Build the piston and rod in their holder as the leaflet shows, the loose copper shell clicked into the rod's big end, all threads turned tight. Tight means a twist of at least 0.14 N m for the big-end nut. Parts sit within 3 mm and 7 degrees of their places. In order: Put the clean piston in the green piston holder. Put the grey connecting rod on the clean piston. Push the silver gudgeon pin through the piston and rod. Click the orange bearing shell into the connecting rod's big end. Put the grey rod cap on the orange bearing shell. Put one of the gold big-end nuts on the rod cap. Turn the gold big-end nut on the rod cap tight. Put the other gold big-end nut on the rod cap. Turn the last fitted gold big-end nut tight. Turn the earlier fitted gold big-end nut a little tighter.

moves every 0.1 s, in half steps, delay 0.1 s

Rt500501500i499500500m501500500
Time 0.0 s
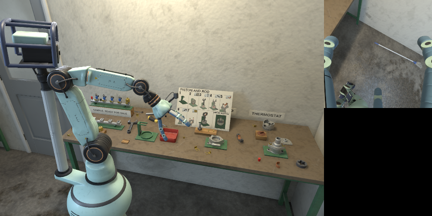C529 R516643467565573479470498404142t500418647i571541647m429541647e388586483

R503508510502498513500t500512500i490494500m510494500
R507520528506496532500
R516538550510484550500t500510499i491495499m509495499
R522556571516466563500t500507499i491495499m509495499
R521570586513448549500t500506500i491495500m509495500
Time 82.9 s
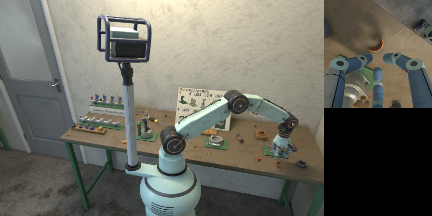C529 R669731511500600500403500524023t500480647i517510647m483510647e589631503

R499500502500500500500
hold
R500502500500502500500
R496514492500514500500
R494530487499524502500
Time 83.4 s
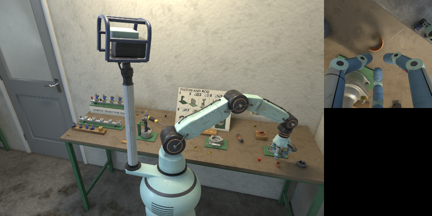C529 R668731511501600500403501526023t500480647i517510647m483510647e589631503

R495540490500524500500
R496544492500518500500
R498536495
R499528497
R500516500
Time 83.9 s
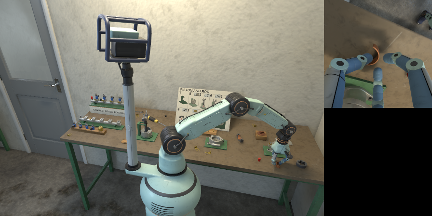C529 R667741508500600500408500540023t500480647i517510647m483510647e591635503

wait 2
R500500500
Rt500505500i496498500m504498500
hold
Rt500505500i495497500m505498500
Rt500505500i495497500m505497500
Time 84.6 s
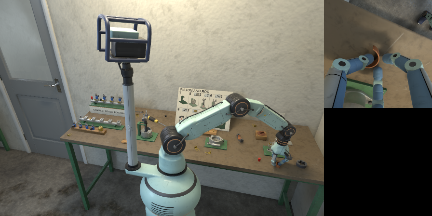C529 R667743509500600500408500540018t500484647i515508647m485508647e592636503

Rt500505500i495497500m505497500
Rt500505500i495497500m505497500
Rt500505500i495497500m505497500
Rt500505500i495497500m505497500
Rt500502499i497498499m503498499
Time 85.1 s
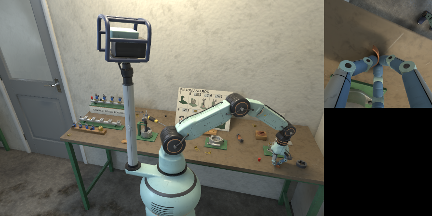C529 R667743509500600500408500540003t500490647i508505647m492505647e592636503

Rt500505496i494496495m506496495
Rt500508495i490494493m510494493
hold
Ri492494495m508494495
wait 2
R500472500
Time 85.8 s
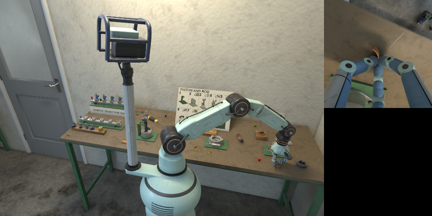C529 R667743509500600500408500540000t500491646i506504646m494504646e592636503

R492444504503504499500
R466432520507514492500
R436432539509524486500
R416436553512532483500
R407442559517538483500
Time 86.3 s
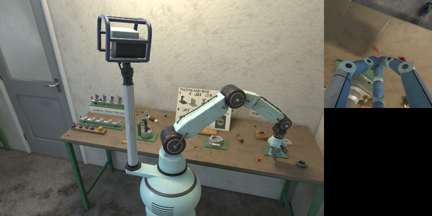C529 R661729513506600504413504549000t500491646i506504646m494504646e582620504

R405446560519540483500
R403448559520540484500
R401450559522538486500
R399454558522536491500
R397458557521534495500
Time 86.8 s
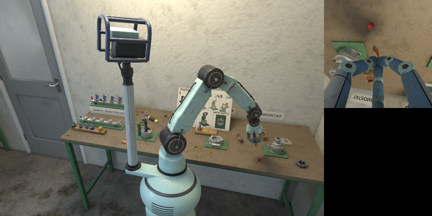C529 R635714530527595515438505578000t500491646i506504646m494504646e553596507

R395462557522532499500
R394466554522526503500t500508496i493493495m507493495
R392470553521524505500
R390474553520520509500
R389478550519518513500
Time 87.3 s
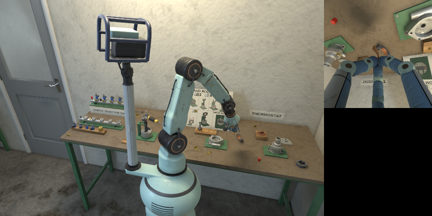C529 R607703546535590525463489592000t500491646i507504646m494504646e527586504

R390482548518516515500
R388486548515512518500
R385488549514510520500
R385488549512510521500
R386488547509512522500
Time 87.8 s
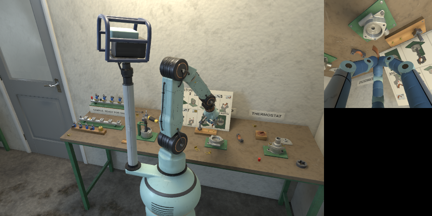C529 R576698560528589535480470593000t500491646i507504646m494504646e511583495

R387490545508516524500
R387490545507522530500
R383490544505530535500
R384490542501538540500
R382492541494546547500
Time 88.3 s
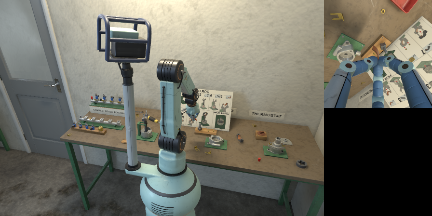C529 R544696572514592538507461592000t500491646i507504646m494504646e508582487

R382496539488556553500
R386496536482562557500
R392498530476566562500
R398498526471570564500
R405500524467570563500
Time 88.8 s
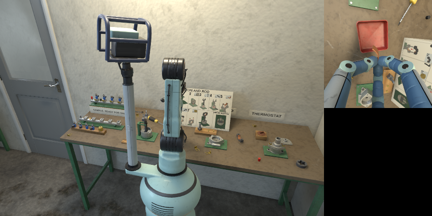C529 R512694582486595526568490573000t500491646i507504646m494504646e511583495

R407500523466568562500
R410502521461566563500
R411502520459564562500
R412508520461556558500
R417514520464548553500i494493495m506493495
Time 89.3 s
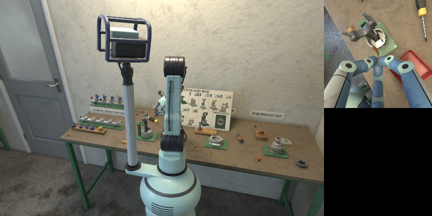C529 R485695587448584517585551511000t500491646i507504646m494504646e513585509

R439522517477530534500
R464524513491512514500
R483516507
hold
hold
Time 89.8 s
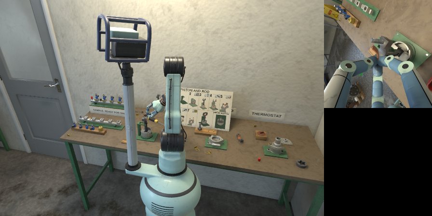C529 R471699590432571518569570480000t500491647i507503646m494503646e512589520

hold
R494512504503500510500
R487522508505498515500
R488526509504498514500
R492522506503500510500
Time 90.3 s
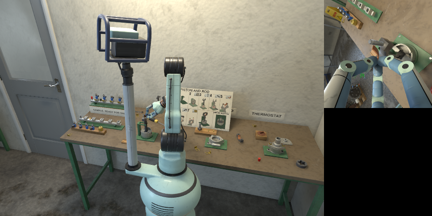C529 R469702591428567519565574482000t500491647i507503646m494503646e513591525

R497518501502502505500
R498514499
Rt500509495i494494496m505493496
R500504500
hold
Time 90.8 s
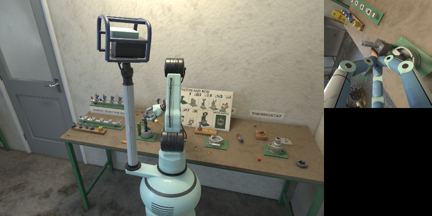C529 R468706592425563520561578483000t500491647i506502646m494503646e513593530

hold
Rt500497500i502501500m498501500
hold
Rt500497500
Rt500497500i502502500m498502500
Rt500497500
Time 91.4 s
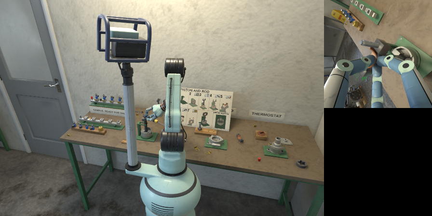C529 R468706591425563520561578483003t500487647i507502645m493502645e513593530

Rt500497499i502503500m498504500
Rt500497500i503504502m498505502
hold
Rt500496500i502500502m499499501
Ri503498502m498497501
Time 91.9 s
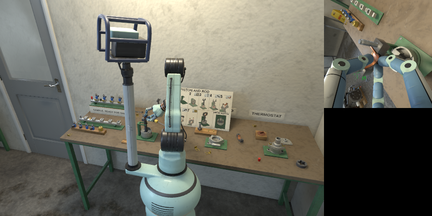C529 R468706592425563520561578483009t500482647i508505645m491506645e513593530

Rt500496500i504498502m498496501
Rt500496499i505498501
Ri505499501
Rt500496500m500502500
R504500499t500494501i503502501m500505500
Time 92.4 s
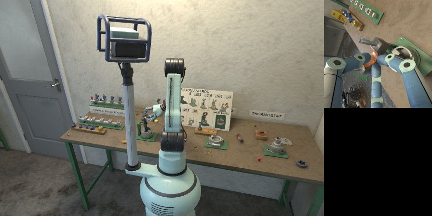C529 R468706591425563520561578483013t500476646i510502645m490502646e513593530

R509500499i502504501
R513500498i500505500m500501499
R513500498i499504500m500499500
R507500498t500499500i499501500
hold
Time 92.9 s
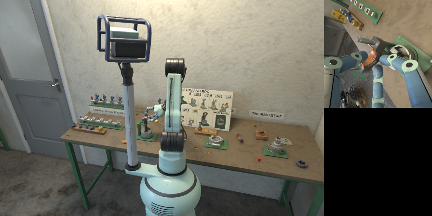C529 R471706591425563520561578483019t500471647i511506646m490506646e514593530

hold
R498510499
R496522499m500501501
R496520501
Ri500500501
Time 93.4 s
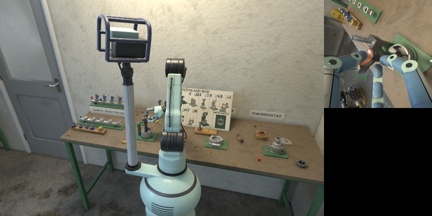C529 R470709591425563520561578483020t500470647i510506646m490506647e514594532

R500502500
hold
R500500500
R500502500
R500504500
R500506500
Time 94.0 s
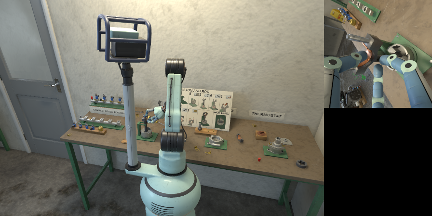C529 R470710591425563520561578483020t500470647i510506647m490506647e514595533

R500506500
R500506500
R500506500
R500506500
R498506499
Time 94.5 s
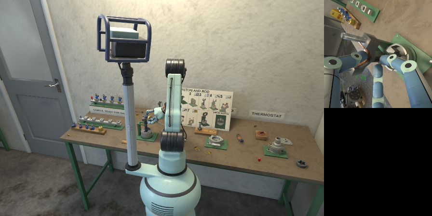C529 R470712591425563520561578483020t500470647i510506647m490506647e514596534

R498508499
R500508500t500501500
R500508500t500503499
R500508500t500506498
Rt500509497
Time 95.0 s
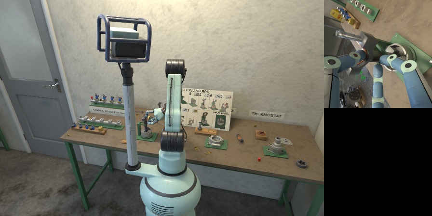C529 R470713591425563520561578483022t500467647i510506647m490506647e515597536

Rt500511497
Rt500514497
R500500500t500515496
Rt500516496
Rt500515496
Rt500511497
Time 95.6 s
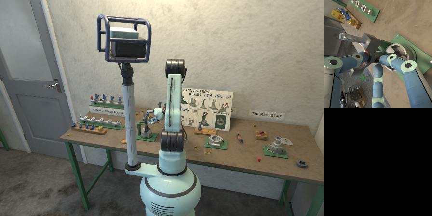C529 R470712591425562520560578484018t500473646i510506647m490506647e515596535

Rt500508498
Rt500505499
R497510501t500503499
R497510501t500502499
R497510501t500503498
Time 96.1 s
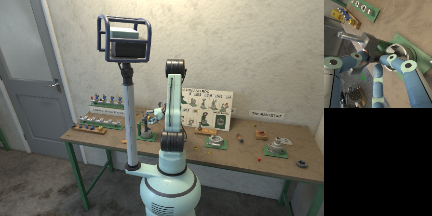C529 R470713591425562520560578484020t500469647i510506647m490506647e515597535

R497512501
R497512501t500507497
R497512501t500510497
R497512501t500514497
Rt500517497
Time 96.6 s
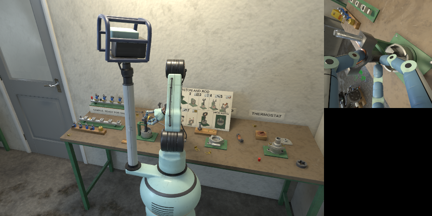C529 R470714591424562521560578484023t500466646i510506647m490506647e515597537

Rt500521497
R499502502500500500500t500524496
R499504502499500497500t500525494
Rt500522493
Rt500518492
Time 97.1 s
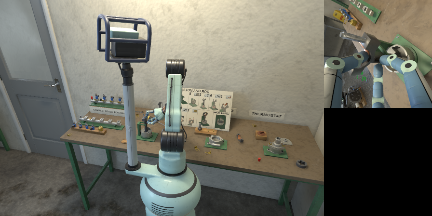C529 R470712591424561521559579485018t500473648i510506647m490506647e515597536

R500512500t500515491
Rt500510492
Rt500507492
Rt500503495
Rt500501499
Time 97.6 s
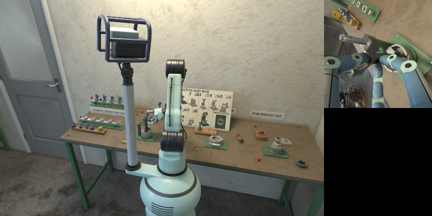C529 R470713591424561521559579484018t500473643i510506647m490506647e515597536

R500508500t500500504
R500508500t500501507
R498510499499500497500t500506506
R497512501t500508504
R497514501t500514500
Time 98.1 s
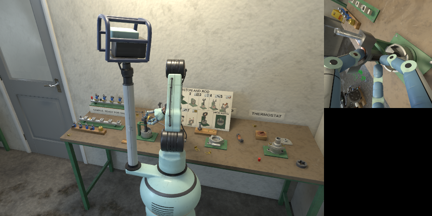C529 R470713591424562521560579484024t500464651i510506647m490506647e515597536

R495516502t500520494
R499502502500500500500t500516493
R497500501499500497500t500511494
Rt500507493
Rt500505493
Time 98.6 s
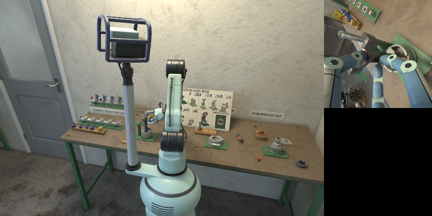C529 R470713591423561521559579484020t500469648i510506647m490506647e515597536

R500506500t500507493
hold
Rt500507500
Rt500507504
hold
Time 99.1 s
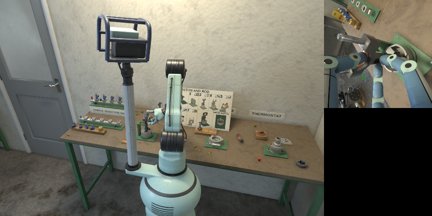C529 R470713591424561521559579484020t500470643i510506647m490506647e515597536

R500506500498500495500
R498510499
R497512501
R497514501
R497516501
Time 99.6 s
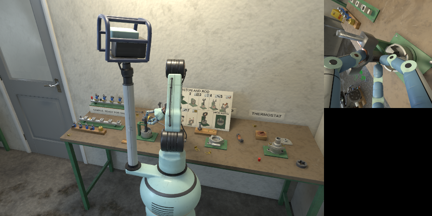C529 R470713591424562520560578484022t500467648i510506647m490506647e515597536

R497518501
R497518501
R497518501
R497520501
R499500502500500500500
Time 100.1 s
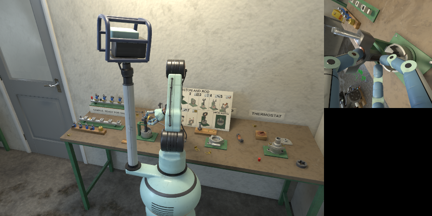C529 R470714591424561521559579484025t500462649i510506647m490506647e515598537

R497498501499500497500
hold
hold
hold
hold
R498508499498500495500
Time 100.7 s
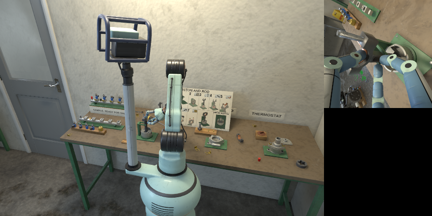C529 R470713591424561521559579484021t500468648i510506647m490506647e515597536

hold
R500508500
R503508499
hold
R503508499
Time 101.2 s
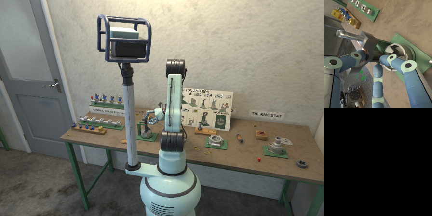C529 R471713590424562520560578484022t500467648i510506647m490506647e515597536

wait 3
R500506500
hold
R500506500
R503506499
hold
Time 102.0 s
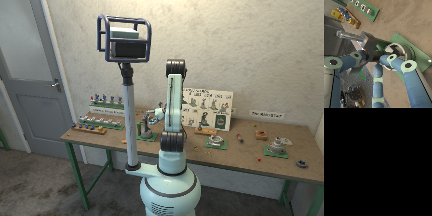C529 R471713590424562520560578484022t500468648i510506647m490506647e515597536

R503506499
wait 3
R500504500
hold
R500504500
hold
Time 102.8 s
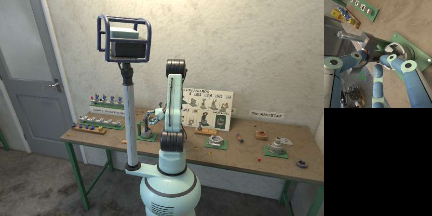C529 R471713590424562520560578484021t500469648i510506647m490506647e515597535

hold
R500504500
R500502500
hold
R500502500
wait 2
R500502500
hold
R500500500
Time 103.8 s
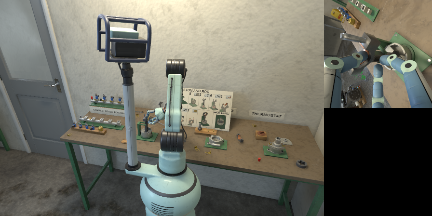C529 R471712590425563520560578484019t500471648i510506647m490506647e515596535

hold
hold
R500502500
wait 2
R498502499
R497502501
R496502501
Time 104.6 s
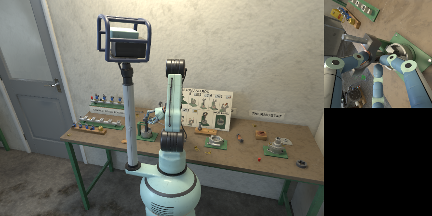C529 R471712590425563520561578484018t500473647i510506647m490506647e515596534

hold
R497502501
R497500501
hold
hold
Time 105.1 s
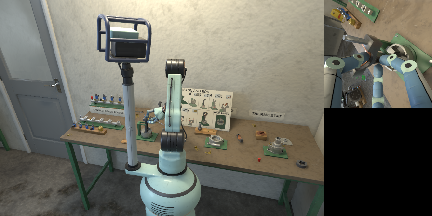C529 R470711591425563520561578483017t500474647i510506647m490506647e515596534

hold
hold
R500500500
hold
R500500500
R500500500
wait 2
R498500499
hold
R497498501
R497498501
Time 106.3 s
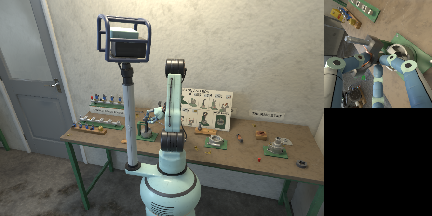C529 R470711591425563520561578483016t500476647i510506647m490506647e514596534

R497498501
R500496500
R500494500
R500494500
hold
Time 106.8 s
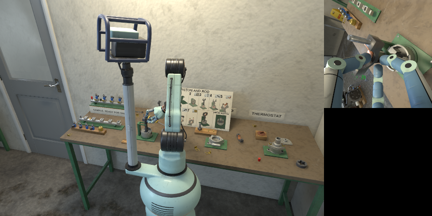C529 R470710591425563520561578483015t500478646i510506647m490506647e514595533

hold
hold
R500496500497498497500t500493501i515508500m485508500
R500492500493496491500t500486501i521512500m479512500
R498488499489496483500
R498484499487496476500t500493500
